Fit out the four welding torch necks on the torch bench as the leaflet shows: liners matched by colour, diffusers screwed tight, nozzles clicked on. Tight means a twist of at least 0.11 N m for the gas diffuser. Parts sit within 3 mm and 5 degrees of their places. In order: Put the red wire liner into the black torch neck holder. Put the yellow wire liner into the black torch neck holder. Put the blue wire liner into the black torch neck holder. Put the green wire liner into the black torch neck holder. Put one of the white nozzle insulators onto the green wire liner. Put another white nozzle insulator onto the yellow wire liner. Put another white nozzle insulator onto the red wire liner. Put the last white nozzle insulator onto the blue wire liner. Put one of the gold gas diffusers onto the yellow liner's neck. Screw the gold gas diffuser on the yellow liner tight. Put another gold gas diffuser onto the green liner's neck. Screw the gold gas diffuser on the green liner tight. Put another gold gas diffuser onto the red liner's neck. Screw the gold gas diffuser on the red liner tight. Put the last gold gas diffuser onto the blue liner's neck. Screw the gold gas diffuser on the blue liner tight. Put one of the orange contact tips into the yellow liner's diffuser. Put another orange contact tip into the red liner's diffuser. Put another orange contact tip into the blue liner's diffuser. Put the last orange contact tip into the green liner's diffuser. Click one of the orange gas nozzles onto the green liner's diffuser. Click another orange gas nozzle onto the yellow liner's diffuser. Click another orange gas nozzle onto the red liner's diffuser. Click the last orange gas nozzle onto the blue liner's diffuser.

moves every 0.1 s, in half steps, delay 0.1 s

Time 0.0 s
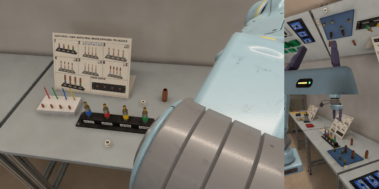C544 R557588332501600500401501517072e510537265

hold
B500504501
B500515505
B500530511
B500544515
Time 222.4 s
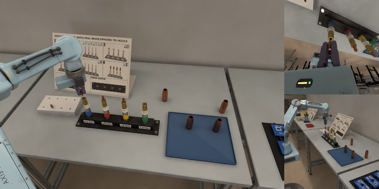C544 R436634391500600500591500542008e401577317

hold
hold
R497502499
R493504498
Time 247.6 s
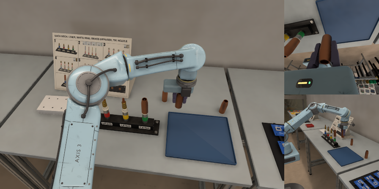C544 R532634378500600500599500489026e460580340

R404456509
R402466508
R400476509
R400484509
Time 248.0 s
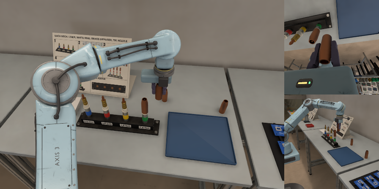C544 R512625380500600500599500489026e445574334

R398492509e424500480
R402500510
R411508510
R439514505
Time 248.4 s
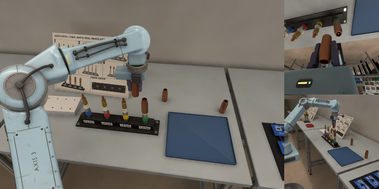C544 R490623382500600500599500489026e428573329

R459516503500502500500
R482510502
hold
hold
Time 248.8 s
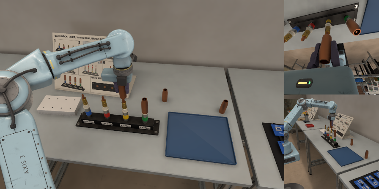C544 R480626383500600500599500488026e420574327

hold
R500516500
R500532500
R500544500
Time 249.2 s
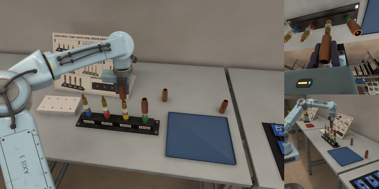C544 R480628383500600500599500488026e420575328

R499548498
R500548500
R500546500
R502536499
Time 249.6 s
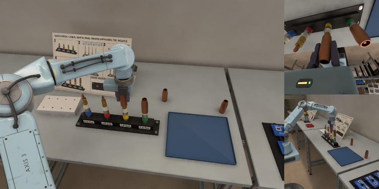C544 R480639383500600500599500488026e418580330

R502524499
R500518500
R500520500
R500520500
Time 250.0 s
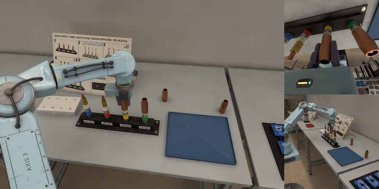C544 R480644383500600500599500488026e417583332

R500522500
R500516500
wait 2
R500506500
R500502500
R500498500
R500496500
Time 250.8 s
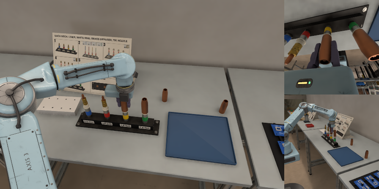C544 R480646383500600500599500488026e417584333

hold
hold
R502496499500500500514
R502496499500500500509
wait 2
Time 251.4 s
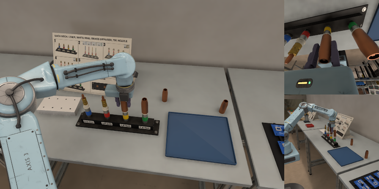C544 R480645383500600500599500488036e417583333

R500492500
R502474499
R504452499500500500503
R504434499
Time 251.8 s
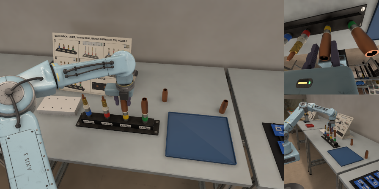C544 R480642383500600500599500488036e418582332

R525434505504504499500
R564454509512510498500
R595478514516514497500
R605496513516512497500e563512532
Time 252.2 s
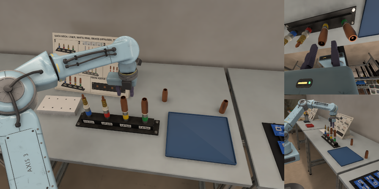C544 R489629384501600506599500483039e427576332

R605506513514510498500
R605512515514512498500
R603514513511510496500
R602516512511510496500
